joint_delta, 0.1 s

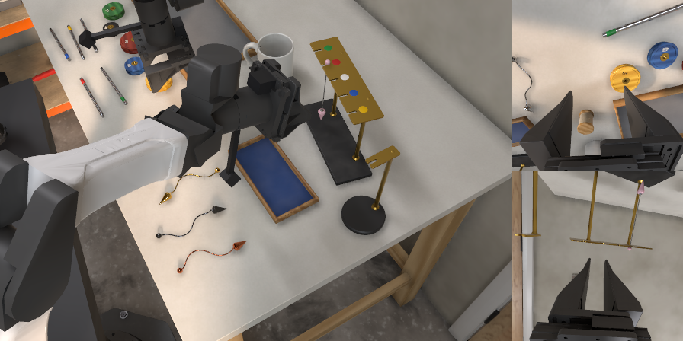R joints 35 27 95 -13 114 5, 578 -23 204, 94 15 -29, -17 98 -4, 21. L joints 1 24 97 57 92 -3, 396 300 82, 5 3 -100, 6 100 3, 75. Camera 317 -488 804, 21 54 -82, 91 -40 -3

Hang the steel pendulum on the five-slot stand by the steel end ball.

R474430573532482511500
